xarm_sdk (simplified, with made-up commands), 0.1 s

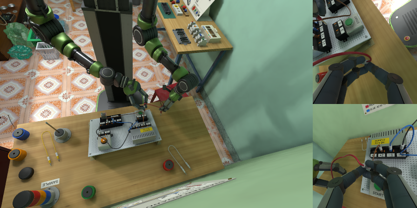R 363 178 135, 70 54 -47, 47 -84 -26, 0, tips 0 -6 144, 12 9 146, -12 0 144. L 340 293 60, 36 -51 -78, -77 32 -56, 0, tips 0 8 145, 12 -8 146, -12 1 143. Base. Camera 733 119 801, -49 16 -86, 9 99 13
right.set_servo_cartesian([363.3, 177.9, 135.4, -150.4, -57.6, 3.4])
right.set_gripper_position(0)
right.move_thumb(0.0, -6.1, 144.3)
right.move_index(11.5, 9.2, 146.3)
right.move_middle(-11.5, 0.5, 143.8)
left.set_servo_cartesian([339.9, 293.4, 59.6, -144.4, -16.2, -123.8])
left.set_gripper_position(0)
left.move_thumb(0.0, 7.9, 144.5)
left.move_index(11.5, -7.5, 145.7)
left.move_middle(-11.5, 1.2, 143.5)
base.move(0.0, 0.0, 0.0)

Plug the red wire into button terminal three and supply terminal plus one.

right.set_servo_cartesian([363.5, 177.6, 134.9, -150.5, -57.6, 3.5])
right.move_thumb(0.0, 5.9, 138.3)
right.move_index(11.5, -10.8, 135.4)
right.move_middle(-11.5, -6.9, 139.9)
left.set_servo_cartesian([337.9, 293.2, 59.6, -144.6, -15.8, -124.7])
left.set_gripper_position(2)
left.move_thumb(0.0, -5.0, 138.6)
left.move_index(11.5, 11.7, 135.3)
left.move_middle(-11.5, 7.6, 140.1)
base.move(0.1, 0.1, 0.0)
